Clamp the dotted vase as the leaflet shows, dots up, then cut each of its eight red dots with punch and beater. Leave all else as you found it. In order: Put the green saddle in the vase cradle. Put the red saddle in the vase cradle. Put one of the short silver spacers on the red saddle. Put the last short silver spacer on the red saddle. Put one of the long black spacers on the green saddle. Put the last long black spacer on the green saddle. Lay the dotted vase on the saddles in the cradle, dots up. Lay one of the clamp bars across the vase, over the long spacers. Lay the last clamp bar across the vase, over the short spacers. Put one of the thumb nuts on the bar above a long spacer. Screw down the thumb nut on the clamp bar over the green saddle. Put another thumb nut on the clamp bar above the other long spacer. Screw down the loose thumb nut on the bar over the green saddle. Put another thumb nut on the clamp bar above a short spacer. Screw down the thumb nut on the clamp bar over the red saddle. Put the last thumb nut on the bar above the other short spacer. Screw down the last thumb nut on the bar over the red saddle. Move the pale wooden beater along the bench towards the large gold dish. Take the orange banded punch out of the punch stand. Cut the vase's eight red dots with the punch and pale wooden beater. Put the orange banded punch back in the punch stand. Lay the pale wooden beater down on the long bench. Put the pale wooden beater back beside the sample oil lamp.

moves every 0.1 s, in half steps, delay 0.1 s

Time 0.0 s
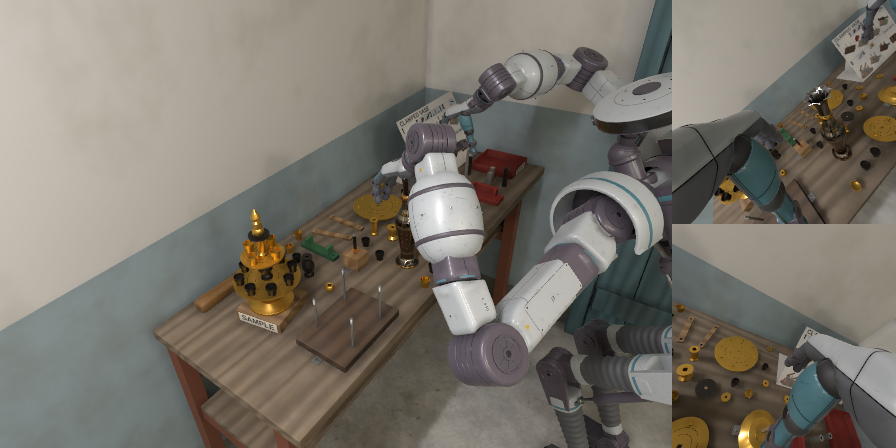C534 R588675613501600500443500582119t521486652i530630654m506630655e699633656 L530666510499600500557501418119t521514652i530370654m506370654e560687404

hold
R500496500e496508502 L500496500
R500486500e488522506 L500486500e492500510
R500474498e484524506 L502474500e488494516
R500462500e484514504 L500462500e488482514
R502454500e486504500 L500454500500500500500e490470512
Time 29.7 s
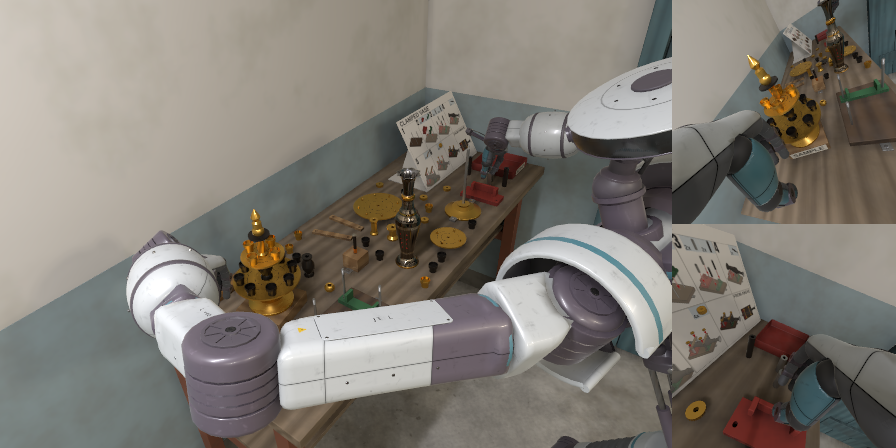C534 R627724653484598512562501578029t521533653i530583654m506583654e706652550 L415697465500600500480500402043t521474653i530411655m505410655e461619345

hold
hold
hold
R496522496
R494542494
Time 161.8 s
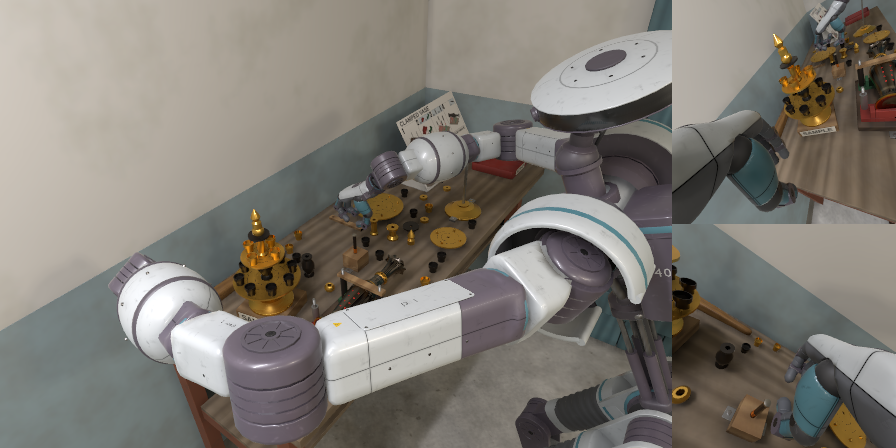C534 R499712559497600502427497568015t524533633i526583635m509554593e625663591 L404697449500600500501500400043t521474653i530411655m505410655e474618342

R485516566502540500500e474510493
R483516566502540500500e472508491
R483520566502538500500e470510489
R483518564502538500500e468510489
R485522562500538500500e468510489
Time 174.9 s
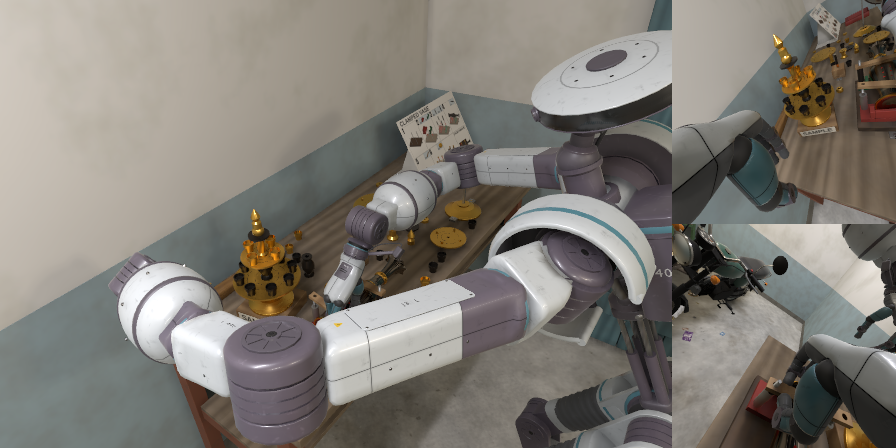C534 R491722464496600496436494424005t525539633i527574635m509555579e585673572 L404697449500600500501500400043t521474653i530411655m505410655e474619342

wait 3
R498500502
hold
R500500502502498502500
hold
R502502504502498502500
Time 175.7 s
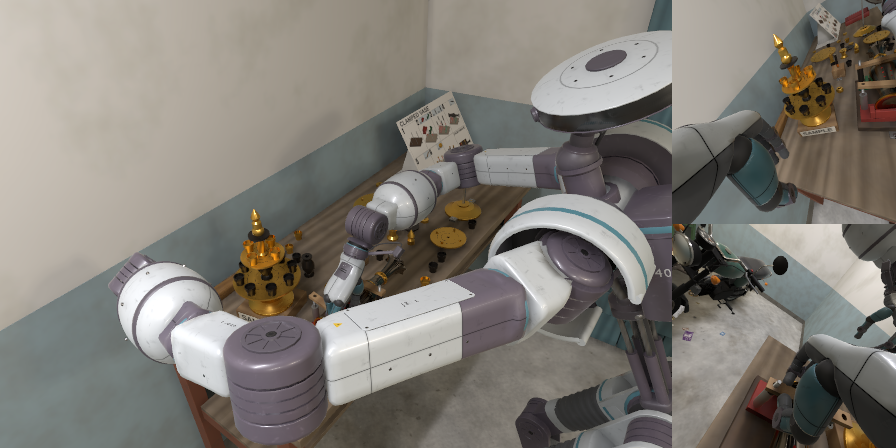C534 R491722465495600496436494423005t525539633i527574635m509555579e585673572 L404697449500600500501500400043t521474653i530411655m505410655e474619342

R502500504504496504500
R502500504504496504500
R502502504502498504500
R502502506502498504500
R504500506502496504500
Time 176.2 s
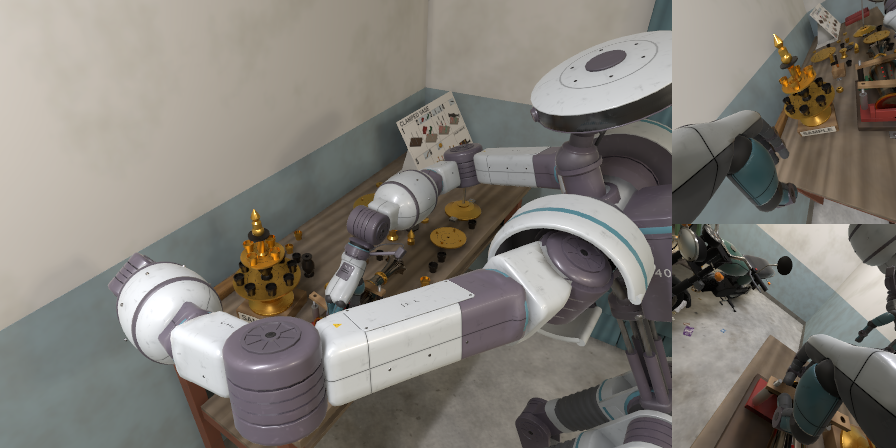C534 R491722465492600499438494422005t525539633i527574635m509555579e586673572 L404697449500600500501500400043t521474653i530411655m505410655e474619342

R504500506502496504500
R502502506502496504500
R500502502502500502500
R498500500502506500500
hold
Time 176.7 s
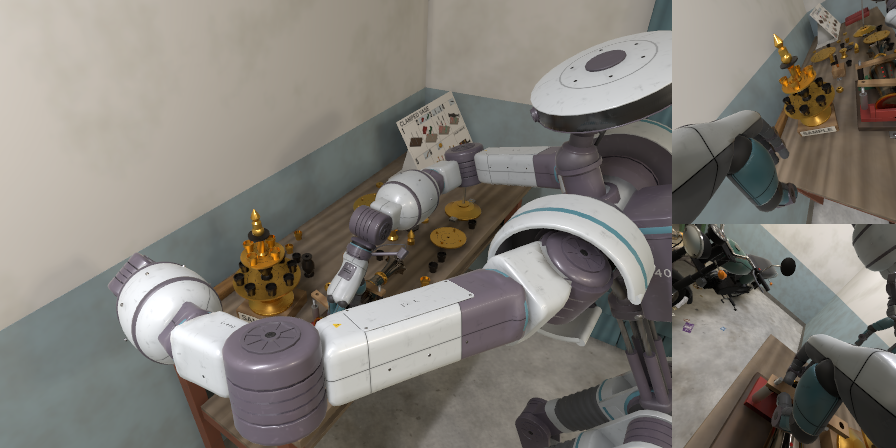C534 R491722465489599501440494420005t526540633i527575635m509555579e586673572 L404697449500600500501500400043t521474653i530411655m505410655e474619342

hold
hold
R498500500498498500500
R498498500498496498500
R498496500498494494500
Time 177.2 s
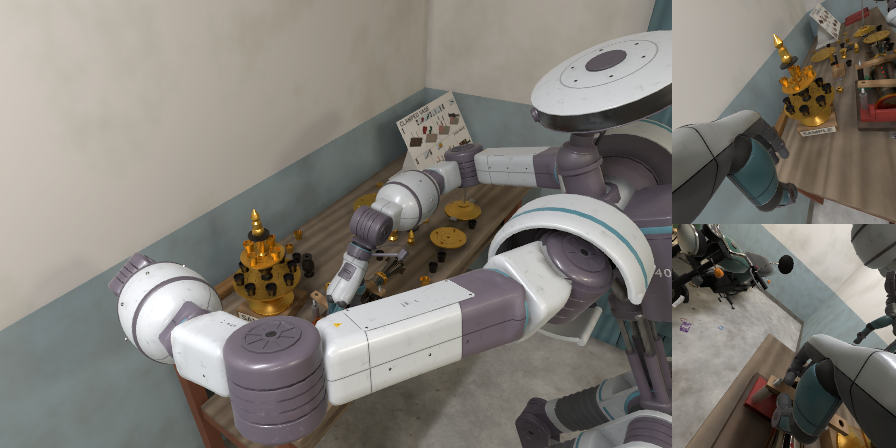C534 R491722465489599501438494422005t526539633i527574635m509555579e586673572 L404697449500600500501500400043t521474653i530411655m505410655e474619342

R496494500498492494500
R496492500498492494500
R496492500498492494500
R498494500500494496500
R498496500
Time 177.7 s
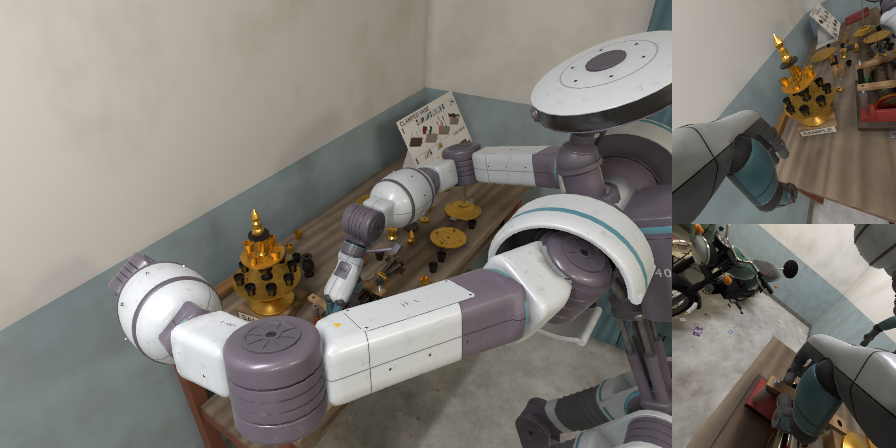C534 R490721465495600499443496418005t526539633i527574635m509555579e584671572 L404697449500600500501500400043t521474653i530411655m505410655e474619342

hold
hold
R498498500498500498500
R498500500496500494500
R498502500494500492500
R498502500492502492500
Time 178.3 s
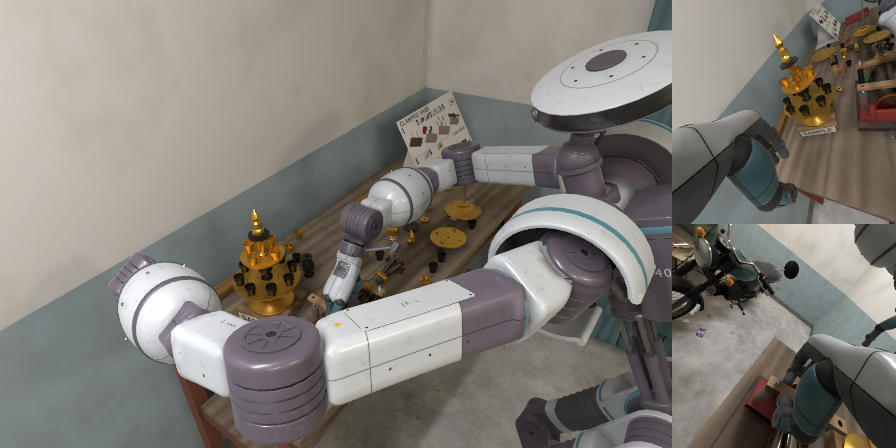C534 R490721465497600498444497418005t526539633i527574635m509555579e583671571 L404697449500600500501500400043t521474653i530411655m505410655e474619342

R498502500492502492500
R498504502494500492500
R500506500496500494500
R500508500
R500510500
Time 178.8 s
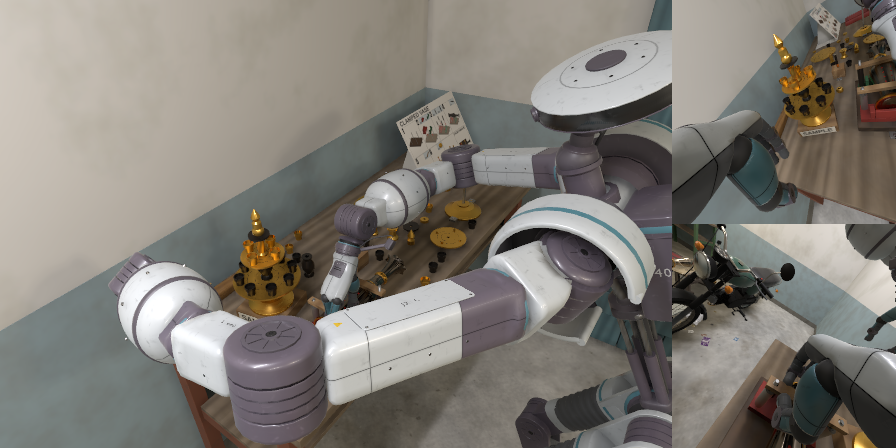C534 R490721465503600492443496418005t526539633i527574635m509555579e583673570 L404697449500600500501500400043t521474653i530411655m505410655e474619342

R500512500e500500500
R500510500
hold
hold
hold
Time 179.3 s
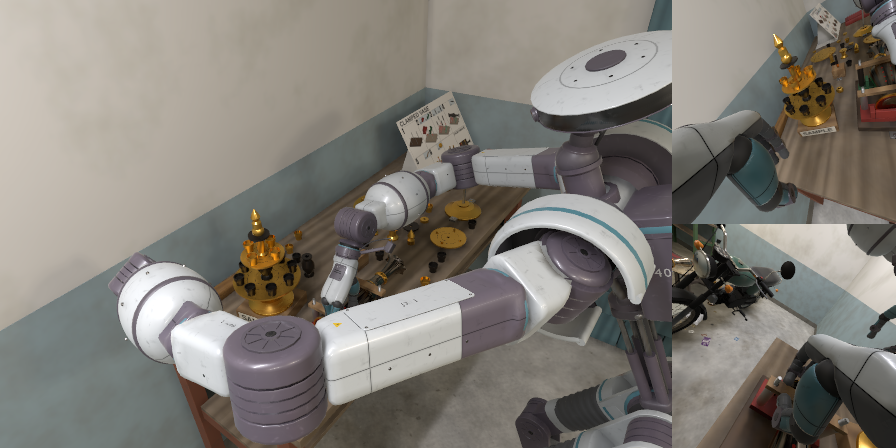C534 R490724465504600492442496418005t525539633i527574635m509555579e583673570 L404697449500600500501500400043t521474653i530411655m505410655e474619342

Rt499503499i501496498
Rt501500500i500499500
Rt500499500i500501500
hold
Rt500499500i500501500
Ri500501500
Rt500494501i499505499m500500501
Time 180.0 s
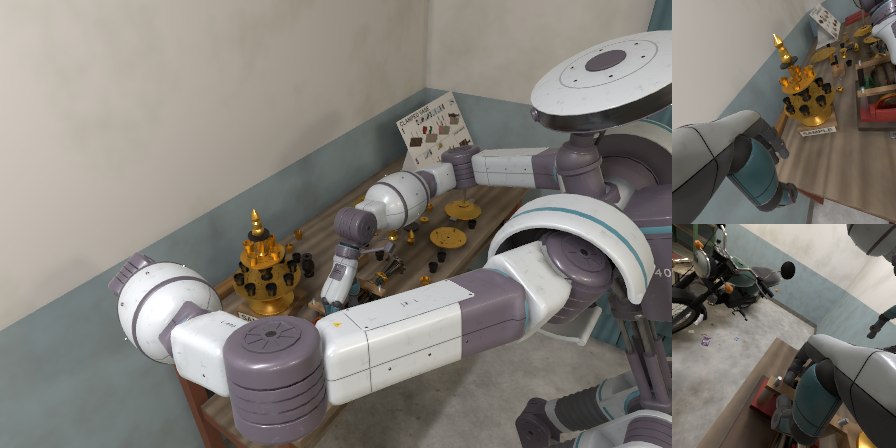C534 R490724465504600492442496418008t526537634i527576635m509555579e583673570 L404697449500600500501500400043t521474653i530411655m505410655e474619342

Rt499494501i499508499m500499506
Rt499497500i499506500m500500507
Rt499501499i500502501m500500507
R500486500m500500507
R500460500m500500506
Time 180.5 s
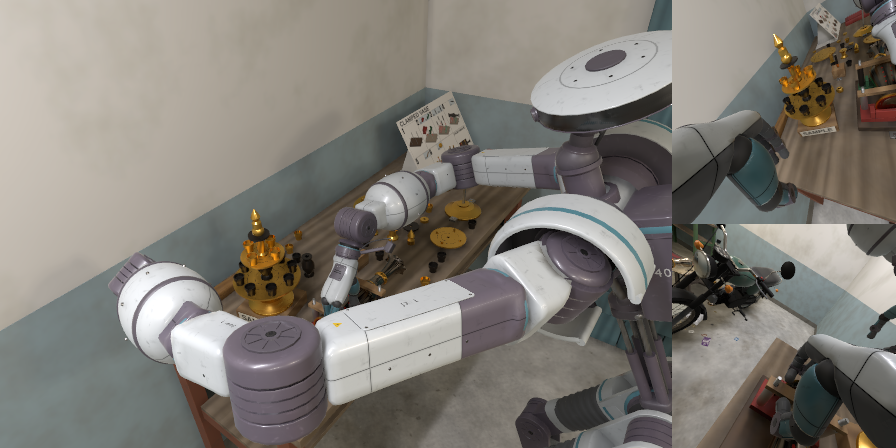C534 R491724465504600492442496418015t525533634i526583635m509555586e583673570 L404697449500600500501500400043t521474653i530411655m505410655e474619342

R500438506500504500500t499497500i499504500m500500505
R502432518500508500500t500494500i499507499m500500503
R507442540500518500500e523462530
R511460566500530498500i500503500e547466541
R516476586500536498500
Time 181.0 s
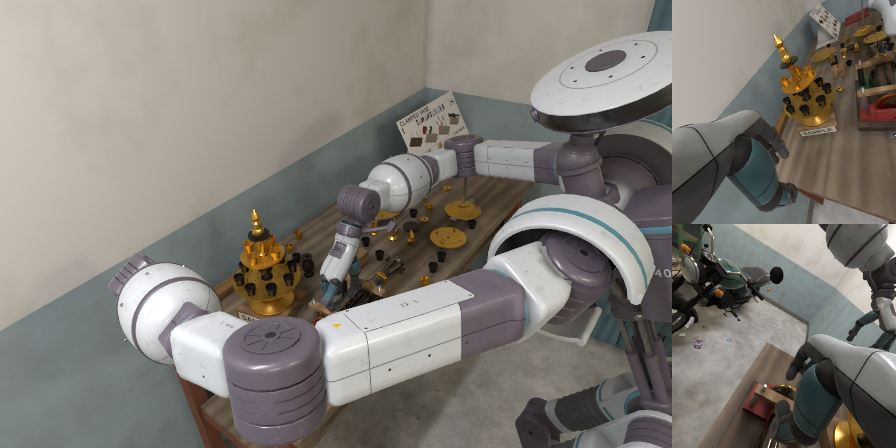C534 R491709470503600492435496424023t524528633i525588635m509555593e585666574 L404697449500600500501500400043t521474653i530411655m505410655e474619342

R516486592502538498500
R516490594502538498500
R516492594502538498500
R516494594502538500500e569486532
R516496594502540500500e567486529
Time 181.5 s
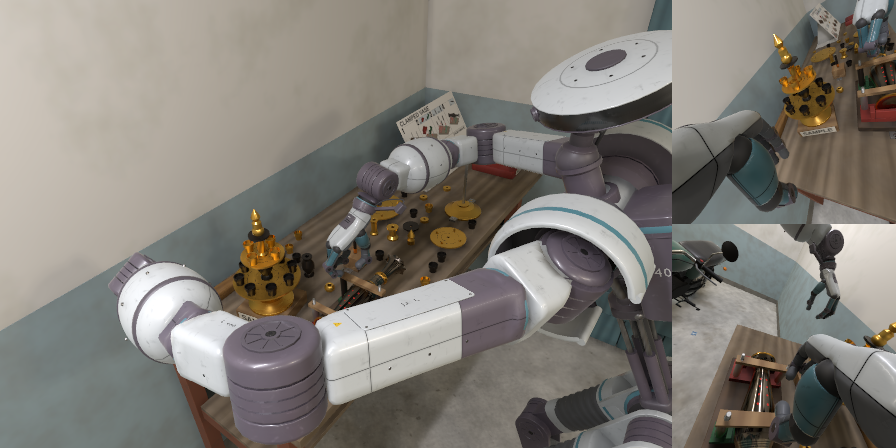C534 R495706495502600492412498452023t524528633i525589635m509555593e603662585 L404697449500600500501500400043t521474653i530411655m505410655e474618342

R516498596502540498500e565488525
R516500598502538498500e562492521
R516502598502538498500e560494519
R516506598502538500500e558496515
R516506598504538500500e556496513
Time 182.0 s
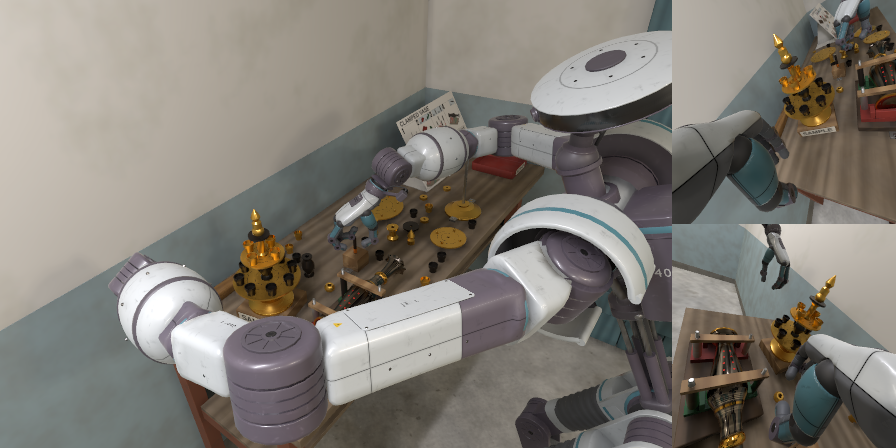C534 R500705521500600493401499486023t524528633i525589635m509555593e621660591 L404697449500600500501500400043t521474653i530411655m505410655e474619342

R516506600504538498500e550496509
R516508600502540498500e546496507
R516510602502540498500e544496507
R518512600504538500500e540498505
R516512600504538500500e538498505
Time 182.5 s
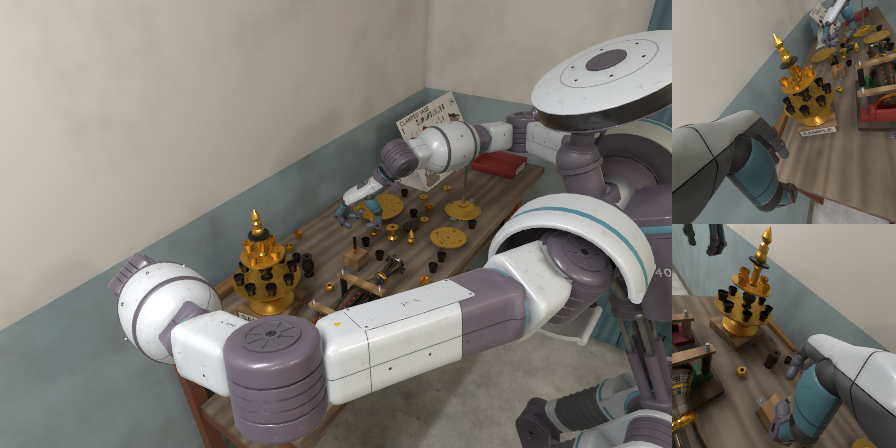C534 R504708547499600494402500522023t524528633i525589635m509555593e634659594 L404697449500600500501500400043t521474653i530411655m505410655e474618342

R518514602502538498500
R518514602502538498500
R518516602504540500500
R518516600504540500500e522498502
R518518602502540498500
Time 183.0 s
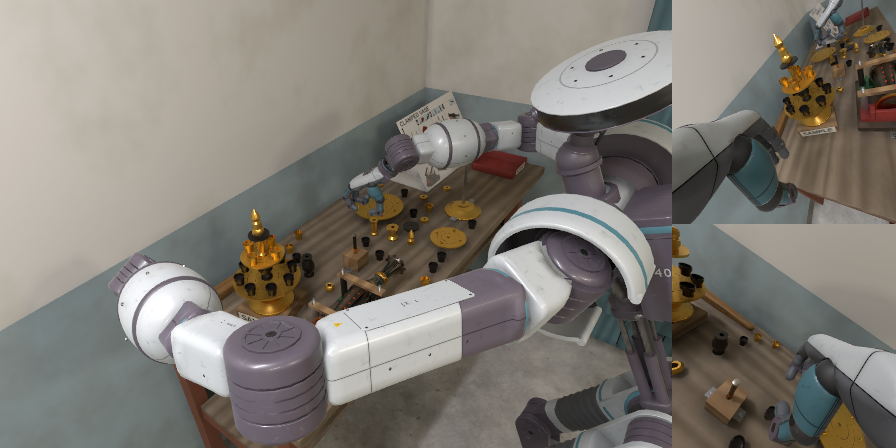C534 R508711572498600496414500552023t524528633i525589635m509555593e643659595 L404697449500600500501500400043t521474653i530411655m505410655e474619342

R516518604502538498500
R516520602504538500500
R518520602504538500500e504502500
R520522602502538500500e498500500
R520522602502540498500e494504498
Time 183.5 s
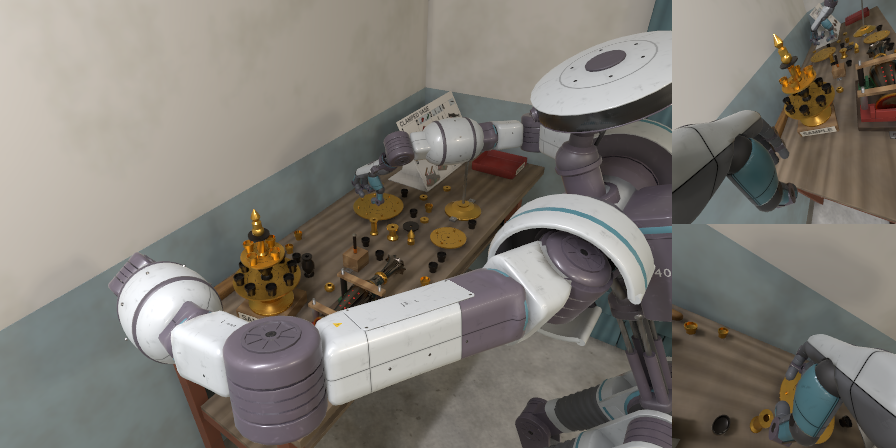C534 R513716602498600499441500581023t524528633i525589635m509555593e647659594 L404697449500600500501500400043t521474653i530411655m505410655e474619342

R520524602504540498500e488508498
R518524602504538498500e484508498
R520526602502538500500e482508498
R520522602504540500500e476506497
R522524602504540500500e470508497
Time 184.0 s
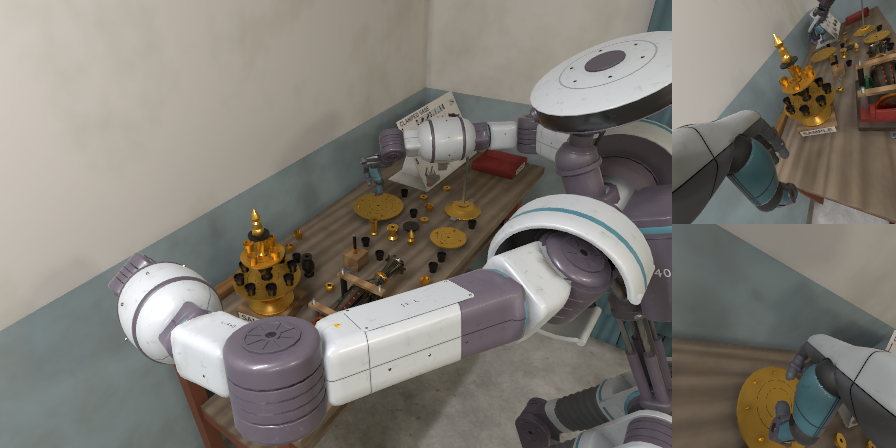C534 R519722630498600500474499596023t524528633i525589635m509555593e644661594 L404697449500600500501500400043t521474653i530411655m505410655e474619342

R520526600502538498500e466510495
R520526600502538498500e460510495
R520524600504538500500e454508493
R522526598504540500500e450510491
R522526596504540500500e442508489
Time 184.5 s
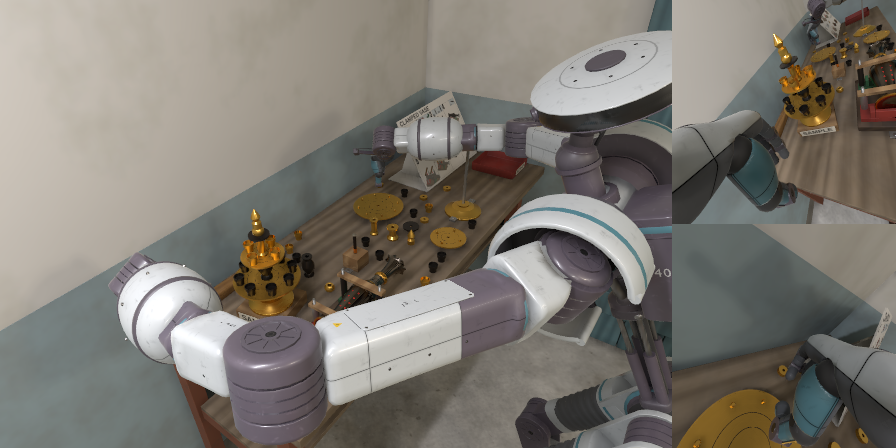C534 R525729657499600502509498600023t524528633i525589635m509555593e635663593 L404697449500600500501500400043t521474653i530411655m505410655e474619342

R522528590502538498500e434508485
R520524582502534498500e432504483
R515524560504526500500
R509526534504516500500
R502520514502508500500
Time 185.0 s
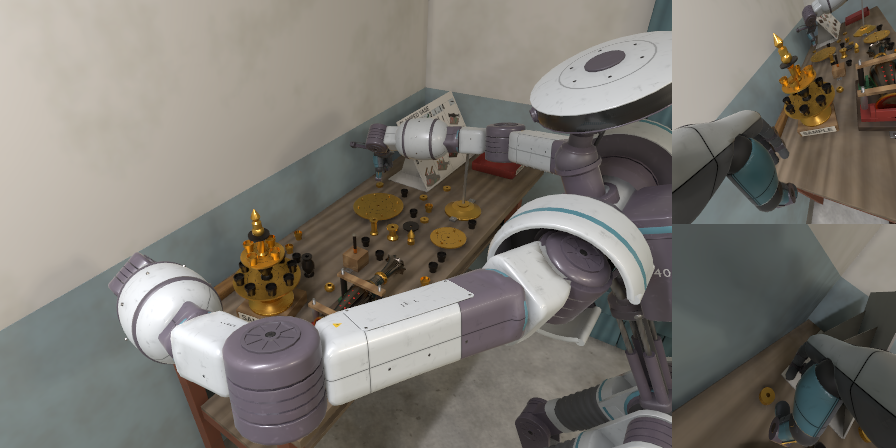C534 R530735676500600502537498593023t524528633i525589635m509555593e619664590 L404697449500600500501500400043t521474653i530411655m505410655e474619342

hold
hold
R498502498
hold
hold
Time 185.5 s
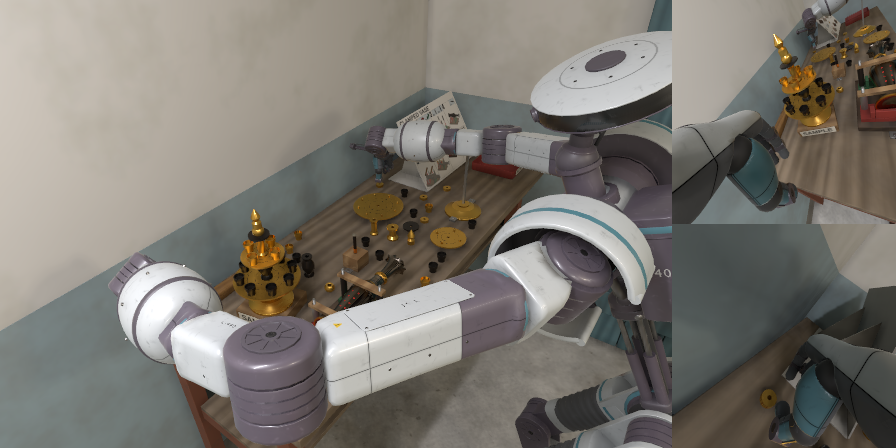C534 R531738678501600503541497591023t524528633i525589635m509555593e616666589 L404697449500600500501500400043t521474653i530411655m505410655e474619342

R490514502500500498500
R484528504
R484542502
R490544502
R496538500
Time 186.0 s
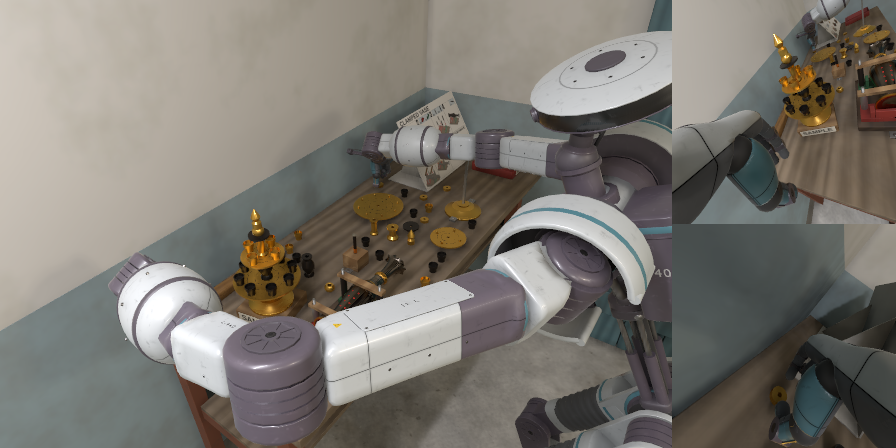C534 R528743678501600503541497591023t524528633i525589635m509555593e610668586 L404697449500600500501500400043t521474653i530411655m505410655e474619342

R500526500
R502514500
hold
hold
hold
hold
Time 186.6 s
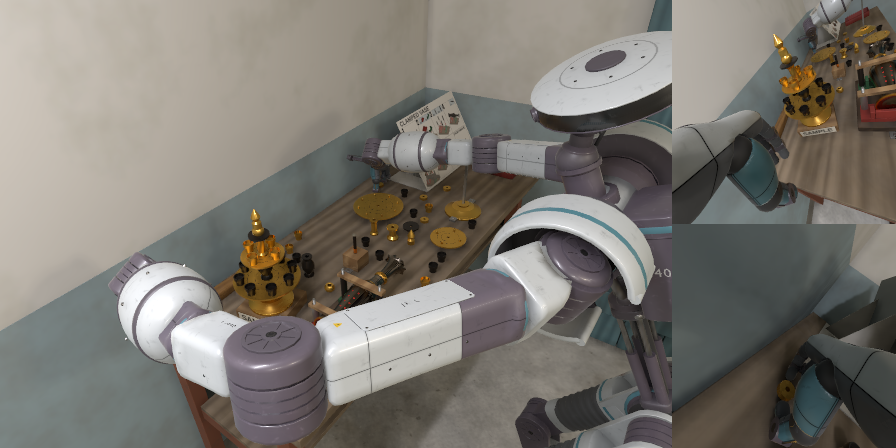C534 R528749678501600503541497591023t524528633i525589635m509555593e607670584 L404697449500600500501500400043t521474653i530411655m505410655e474619342

R500502500
hold
R500504500
Rt500502500i500498500
Rt499505500i500495500
R500504500
Rt500504500i501495500
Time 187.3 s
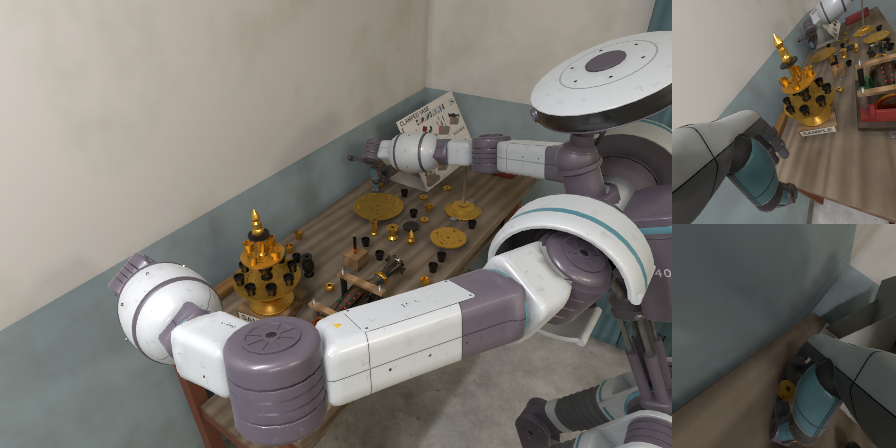C534 R528749678501600503541497591021t524529633i525587635m509555593e607670584 L404697449500600500501500400043t521474653i530411655m505410655e474619342

Ri500495500
Ri500495500
Rt500502500i500495500
Rt500498500i500499500
Rt500501499i500498499m500500499
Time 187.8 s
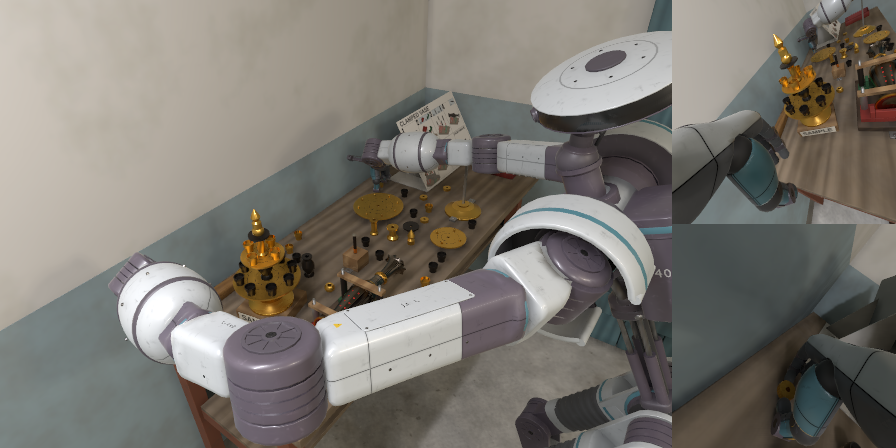C534 R528749679501600503541497591014t524532633i526580635m509555593e607671584 L404697449500600500501500400043t521474653i530411655m505410655e474619342

Rt501503499i501497498m500499496
Rt501506499i501495498
Rm500500496
Rt500505499i501494498m500500496
Rm500500496
Rm500500496
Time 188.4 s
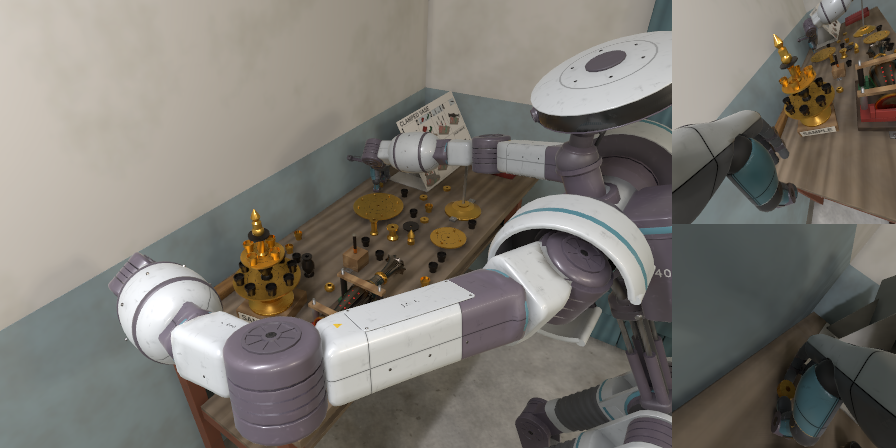C534 R528749678501600503541497591012t524535633i526579635m509554587e607671584 L404697449500600500501500400043t521474653i530411655m505410655e474619342

R500498500m500500496
R500480500
R498458496500496500500t500505498i501493498m500500496
R491440476500486500500
R487436452500476498500
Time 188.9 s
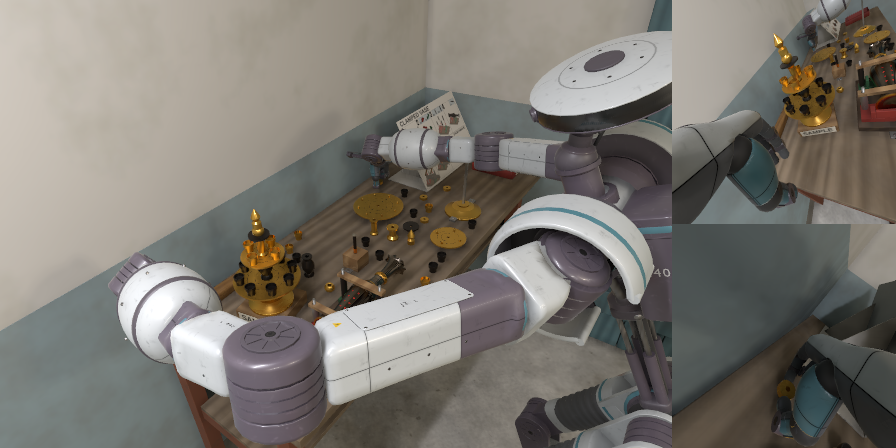C534 R527744678501600503539497592011t524535633i526579635m509554581e610669586 L404697449500600500501500400043t521474653i530411655m505410655e474619342

R482440426498468498500m500501498e577480526
R476450411498464500500e575480522
R474460403498462500500
R474468399496462498500
R476472397496462498500
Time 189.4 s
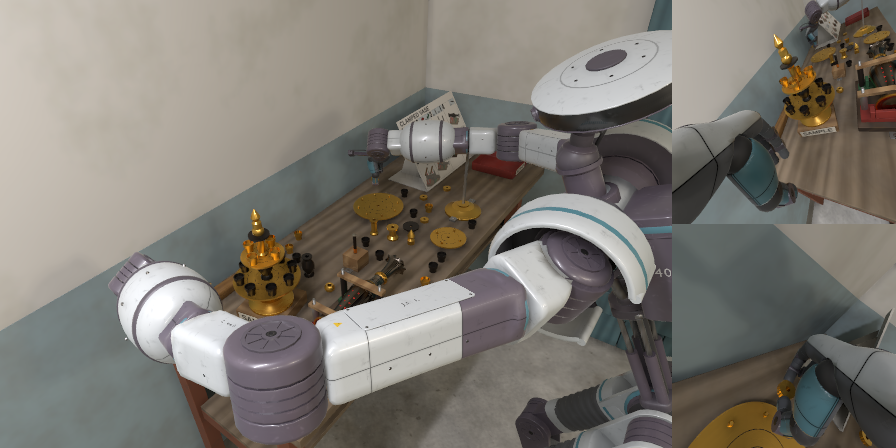C534 R522730656501600504509496600012t524535633i526579635m509555579e628665591 L404697449500600500501500400043t521474653i530411655m505410655e474618342

R476472397496462500500e542490509
R478474394496462500500e536488507
R478476394496462500500e530490505
R478478394496462500500e524492503
R480480394496462500500e518494504
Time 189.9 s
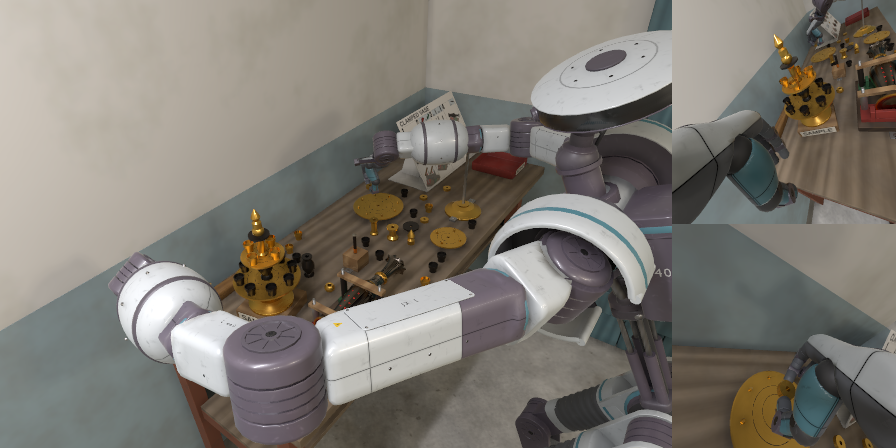C534 R516723629500600503475497597012t524535633i526579635m509555579e638663593 L404697449500600500501500400043t521474653i530411655m505410655e474618342

R478478392496462500500e514494502
R480480392496462500500e508496502
R480480392498462500500e504496502
R480482392498462500500e500498500
R478480392496462500500e494496500
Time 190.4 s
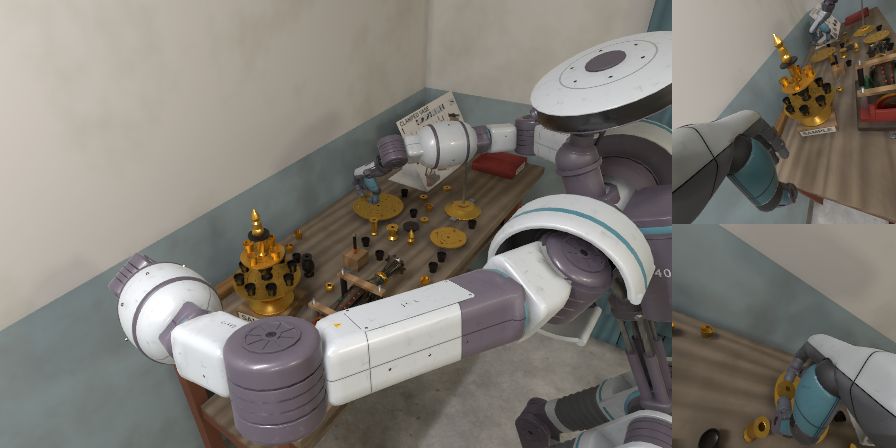C534 R511717601500600502443498582012t524535633i526579635m509555579e642662594 L404697449500600500501500400043t521474653i530411655m505410655e474619342

R480482392496462500500e490496500
R480486392498462500500e486500500
R480482392498464500500e482500498
R480482392498464500500e476500497
R478482392498464502500e472500497
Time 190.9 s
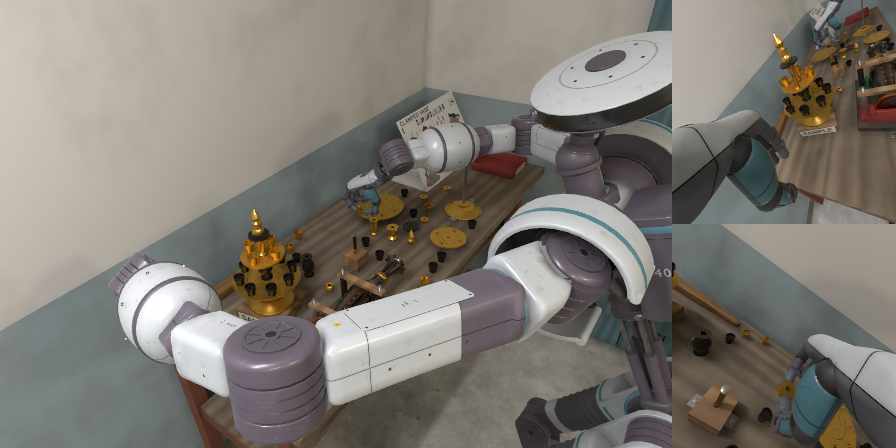C534 R506712572499600501419499559012t524535633i526579635m509555579e639661594 L404697449500600500501500400043t521474653i530411655m505410655e474619342

R478484392498464502500e466500497
R478482394498464500500e462500497
R476480395498464500500e456500493
R476484395498466500500e452500491
R476486393500466502500e446500489
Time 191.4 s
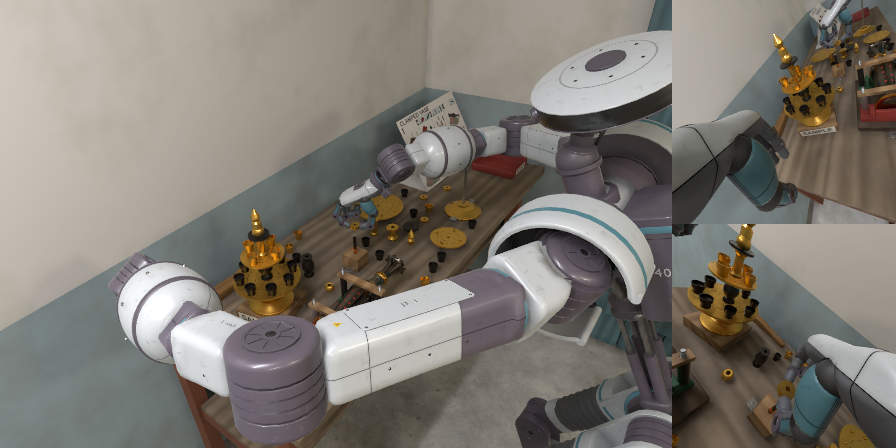C534 R500708544498600501405498530012t524535633i526579635m509555579e629661593 L404697449500600500501500400043t521474653i530411655m505410655e474619342

R476486393500466502500e442502487
R474484395500466500500e438500485
R472484397500468500500e436500481
R474490403498470500500e438502479
R476494415498474502500e444502479
